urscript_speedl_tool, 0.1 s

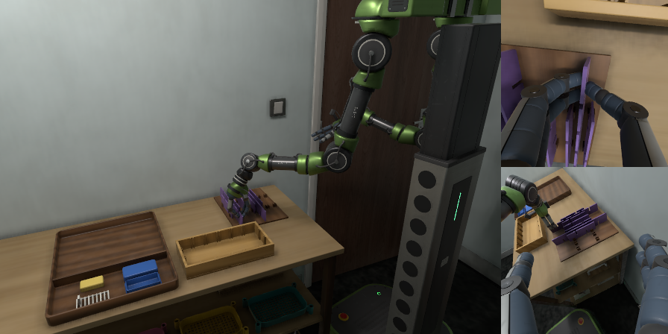R 305 512 1547, -87 48 -13, -4 19 98, 126, tips 0 -75 146, 12 74 147, -12 74 147. L -62 758 1294, 5 100 2, -93 5 -37, 0, tips 0 7 144, 12 -8 146, -12 -8 146. Base. Camera 1592, -1 39 92, 100 2 0

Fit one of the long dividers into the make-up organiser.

speedl(in_tool([0.000, 0.000, 0.000, 0.00, 0.00, 0.00]), a=5) # right
rq_move(0) # right
set_thumb([0.000, 0.000, 0.000]) # right
set_index([0.000, 0.000, 0.000]) # right
set_middle([0.000, 0.000, 0.000]) # right
speedl(in_tool([0.004, -0.002, -0.047, 0.00, 0.00, 0.00]), a=5) # left
rq_move(255) # left
set_thumb([0.000, 0.000, 0.000]) # left
set_index([0.000, 0.000, 0.000]) # left
set_middle([0.000, 0.000, 0.000]) # left
set_base([0.000, 0.000, 0.00])
